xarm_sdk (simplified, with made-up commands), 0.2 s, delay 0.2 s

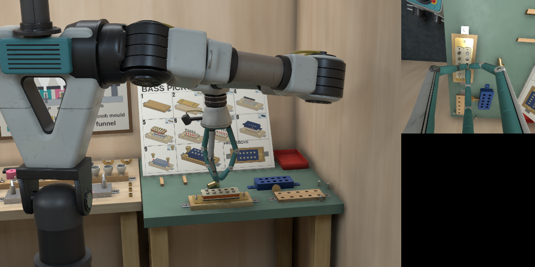R 448 -291 73, 0 -1 -100, 98 -21 0, 4, tips 0 -8 198, 8 4 199, -8 4 199. Base. Camera -1154 -473 653, 95 13 -27, 13 -99 -3
arm.set_servo_cartesian([447.7, -291.3, 73.2, 179.9, 0.3, 77.9])
arm.set_gripper_position(19)
arm.move_thumb(0.0, -7.5, 198.5)
arm.move_index(7.7, 4.5, 198.7)
arm.move_middle(-7.6, 4.3, 198.6)
base.move(0.0, 0.0, 0.0)

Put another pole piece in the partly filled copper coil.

arm.set_servo_cartesian([440.4, -277.8, 63.9, 180.0, 0.2, 74.3])
arm.set_gripper_position(16)
arm.move_thumb(0.0, 3.7, 193.7)
arm.move_index(-7.7, -4.4, 191.9)
arm.move_middle(8.1, -4.6, 191.7)
base.move(0.0, 0.1, 0.0)
